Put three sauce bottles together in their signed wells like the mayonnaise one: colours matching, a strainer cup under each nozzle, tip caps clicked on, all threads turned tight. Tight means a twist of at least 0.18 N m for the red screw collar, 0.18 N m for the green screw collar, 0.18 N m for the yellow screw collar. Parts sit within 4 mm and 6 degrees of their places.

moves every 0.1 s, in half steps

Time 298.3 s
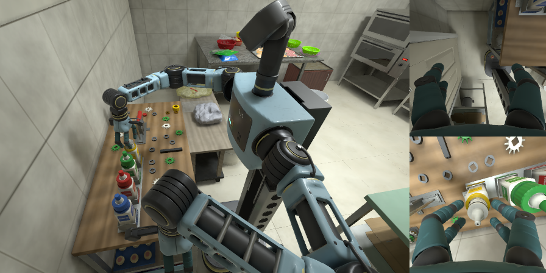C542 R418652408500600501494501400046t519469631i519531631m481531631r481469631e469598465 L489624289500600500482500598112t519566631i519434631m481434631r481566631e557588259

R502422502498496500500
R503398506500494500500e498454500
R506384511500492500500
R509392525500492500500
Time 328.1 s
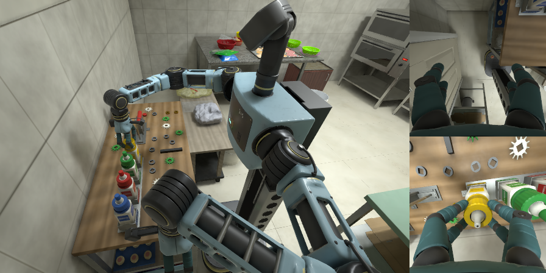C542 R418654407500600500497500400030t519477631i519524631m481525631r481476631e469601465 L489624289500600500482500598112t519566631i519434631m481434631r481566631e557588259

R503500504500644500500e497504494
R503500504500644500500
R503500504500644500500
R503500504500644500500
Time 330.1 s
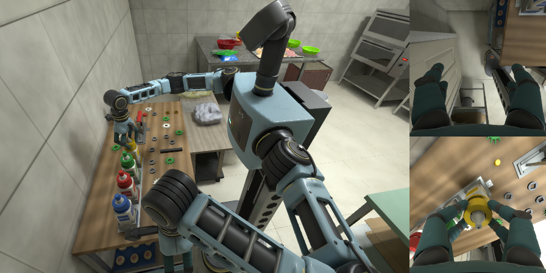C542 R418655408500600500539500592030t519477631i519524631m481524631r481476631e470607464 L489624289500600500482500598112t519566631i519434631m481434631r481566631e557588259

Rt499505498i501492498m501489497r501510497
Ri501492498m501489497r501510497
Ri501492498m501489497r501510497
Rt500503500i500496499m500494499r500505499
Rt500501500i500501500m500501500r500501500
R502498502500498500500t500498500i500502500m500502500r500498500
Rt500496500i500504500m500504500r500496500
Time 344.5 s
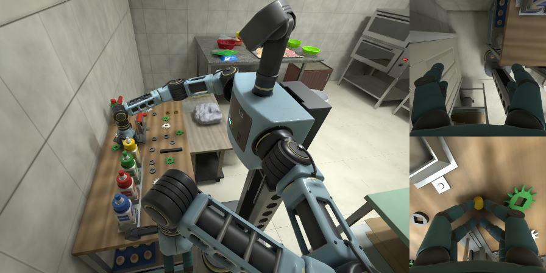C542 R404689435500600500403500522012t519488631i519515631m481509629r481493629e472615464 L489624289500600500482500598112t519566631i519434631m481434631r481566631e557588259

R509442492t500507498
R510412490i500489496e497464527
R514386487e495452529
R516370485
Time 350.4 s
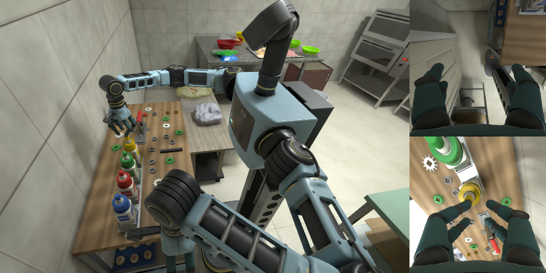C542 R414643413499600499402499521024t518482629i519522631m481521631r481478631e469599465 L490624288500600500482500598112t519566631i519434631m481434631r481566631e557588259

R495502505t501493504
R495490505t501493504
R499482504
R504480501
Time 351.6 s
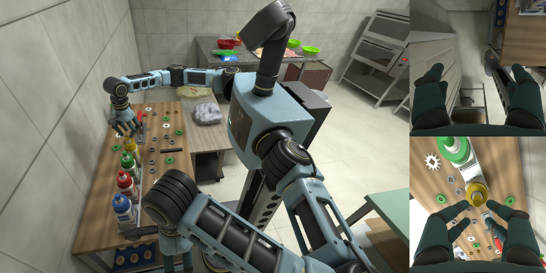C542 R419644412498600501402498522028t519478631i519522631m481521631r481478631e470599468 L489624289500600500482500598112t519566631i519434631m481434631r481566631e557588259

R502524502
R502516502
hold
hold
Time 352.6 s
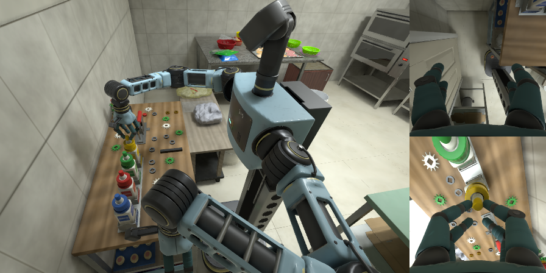C542 R419647412498600501403498522017t518483631i519516631m481516631r481483631e470601468 L489624289500600500482500598112t519566631i519434631m481434631r481566631e557588259

Rt500504500m500496500r500504500
Rt500505500i500495500m500496500r500504500
R502500502t500503499i500496498m500498499r500502499
Rt500507497i500489495m500493497r500507497
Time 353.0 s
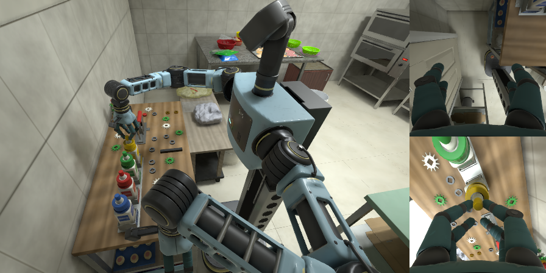C542 R419647412498600501403498523012t518486632i519515632m481512630r481487630e470601468 L489624289500600500482500598112t519566631i519434631m481434631r481566631e557588259

R502496502t500510495i500483492m500487494r500513494
R502492502500498500500t500511495i500482492m500487494r500513494
R502488502r500509496
R502488502
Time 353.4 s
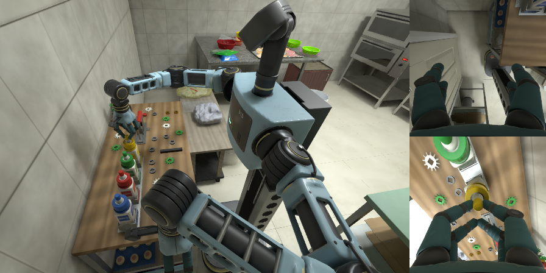C542 R419646412499600501402498522010t518487630i519514631m481506628r481494628e470601468 L489624289500600500482500598112t519566631i519434631m481434631r481566631e557588259

hold
R502494502
R502496502
R502496502
hold
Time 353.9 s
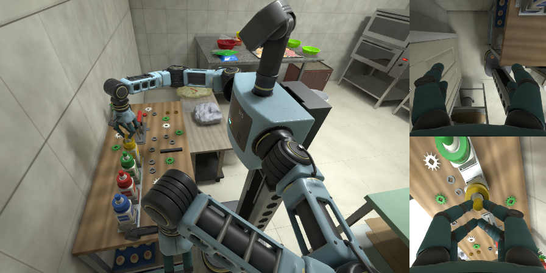C542 R419645412499600501402498522010t518487630i519514631m481506628r481494628e470600468 L489624289500600500482500598112t519566631i519434631m481434631r481566631e557588259

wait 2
R502502502
R502506502
R502510502
R502512502
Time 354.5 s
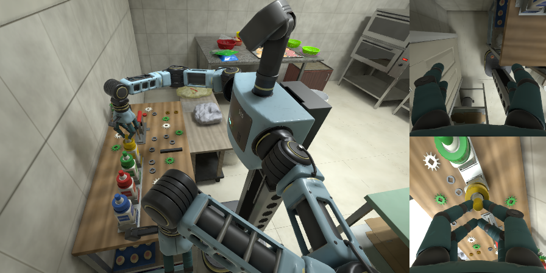C542 R419646412499600501402498522010t518487630i519514631m481506628r481494628e470601468 L489624289500600500482500598112t519566631i519434631m481434631r481566631e557588259

hold
hold
hold
hold
R503500504498498500500t500508498i500486495m500494498r500506498
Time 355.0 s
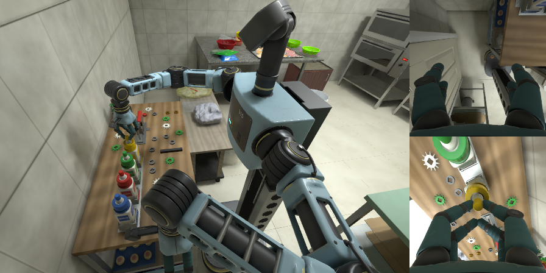C542 R419647412499600501402498522010t518487630i519514631m481506628r481494628e470601468 L489624289500600500482500598112t519566631i519434631m481434631r481566631e557588259

Rt500503499i500495498m500498499r500502499
Rt500499500i500501500m500501500r500499500
R502500502500498500500t500497500i500503500m500503500r500497500
Rt500495500i500505500m500505500r500495500
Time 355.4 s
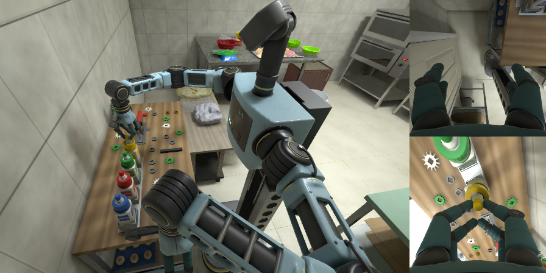C542 R419647412499600500402498521013t518486631i519515631m481507628r481492628e471601469 L489624289500600500482500598112t519566631i519434631m481434631r481566631e557588259

Rt500482500i500517500m500519502r500482502
Rt500473500i500527500m500532503r500469503
R502496502m500530502r500471502
R502486502500502498500i500514499
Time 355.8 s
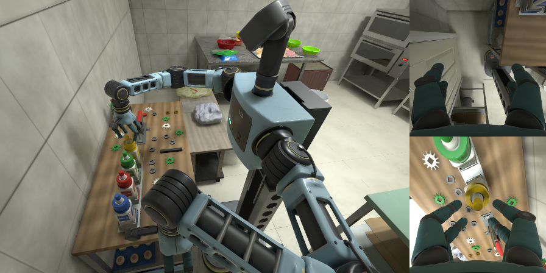C542 R419647412499600501402499520059t518462631i519537632m481533631r481468631e470601469 L489624289500600500482500598112t519566631i519434631m481434631r481566631e557588259

R507472503m500510500r500490500
R524452508497502496500r500495500
R545432514
R573420523e516472544
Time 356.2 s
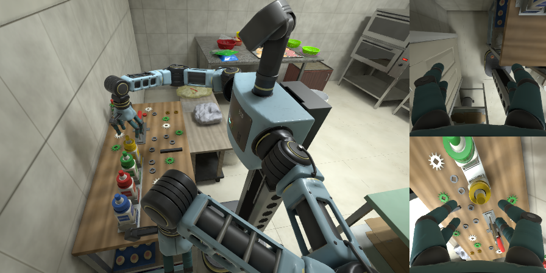C542 R421641412500600500402500521069t518457631i519543631m481542631r481458631e471599470 L489624288500600500482500598112t519566631i519434631m481434631r481566631e557588259

R592416528500500500500m500501500e525468557
R603422532e530458562
R603430532e531460557
R592440528e531460549
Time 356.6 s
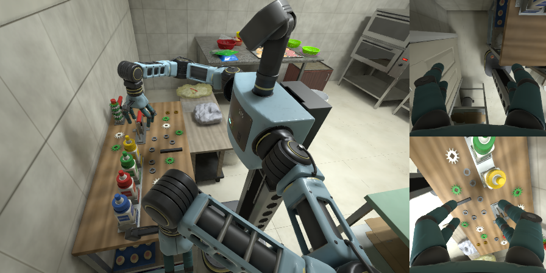C542 R436628417499600499402499521069t518457631i519543631m481543631r481457631e475594480 L489624289500600500482500598112t519566631i519434631m481434631r481566631e557588259

R578452525e528464540
R558466518e519472525
R539478511e513484518
R523488506e505490505
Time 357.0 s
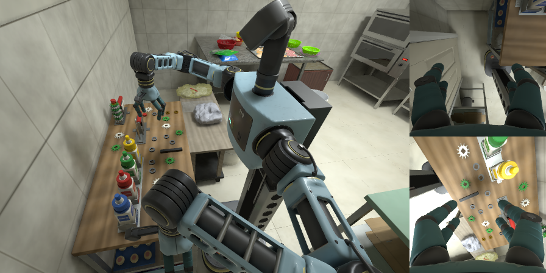C542 R446622420499600500402499521069t518457631i519543631m481543631r481457631e479589486 L489624289500600500482500598112t519566631i519434631m481434631r481566631e557588259

R513494504
hold
hold
hold
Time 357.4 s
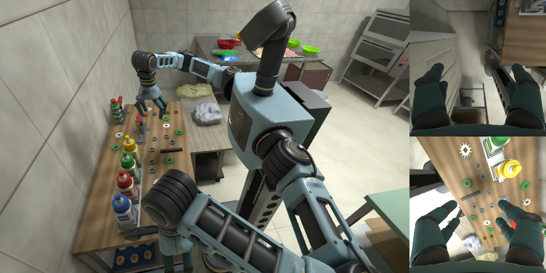C542 R448621420500600500402500521069t518457631i519543631m481543631r481457631e480588486 L489624289500600500482500598112t519566631i519434631m481434631r481566631e557588259

hold
hold
hold
hold
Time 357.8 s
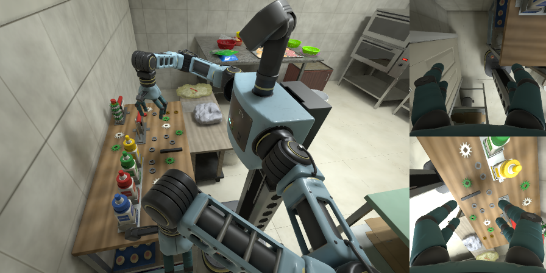C542 R448621420500600500402500521069t518457631i519543631m481543631r481457631e480588486 L489624289500600500482500598112t519566631i519434631m481434631r481566631e557588259

hold
hold
hold
hold
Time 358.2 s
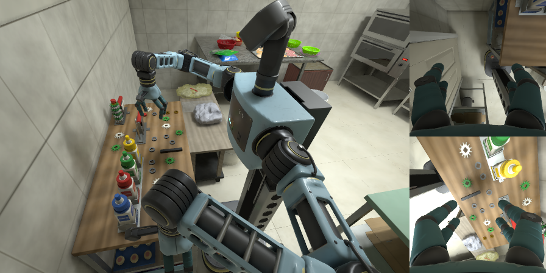C542 R448621420500600500402500521069t518457631i519543631m481543631r481457631e480588486 L489624289500600500482500598112t519566631i519434631m481434631r481566631e557588259

done
